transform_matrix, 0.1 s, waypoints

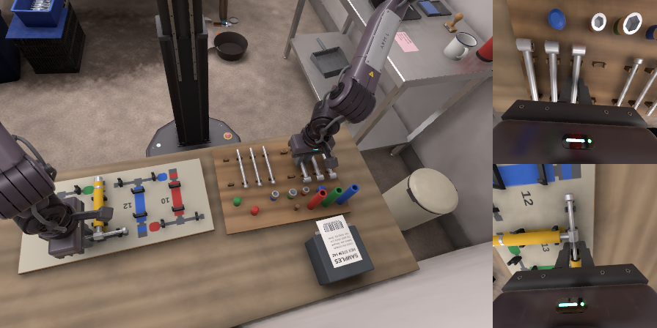R 535 -306 841, 0 0 -100, 100 3 0, 19. L 424 278 833, 0 1 -100, -3 -100 -1, 11. Base. Camera 754 -50 1522, -44 21 -87, 23 97 11
right matrix: -0.026 1.000 0.000 0.535 1.000 0.026 -0.002 -0.306 -0.002 0.000 -1.000 0.841; gripper: 0.019
left matrix: 1.000 -0.027 -0.002 0.424 -0.027 -1.000 0.008 0.278 -0.002 -0.008 -1.000 0.833; gripper: 0.011
base: 0.000 0.000 0.000

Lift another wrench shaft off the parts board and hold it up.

right matrix: -0.018 1.000 -0.006 0.535 1.000 0.018 0.001 -0.307 0.001 -0.006 -1.000 0.841
left matrix: 1.000 -0.027 -0.004 0.423 -0.027 -1.000 0.008 0.278 -0.004 -0.008 -1.000 0.832; gripper: 0.000
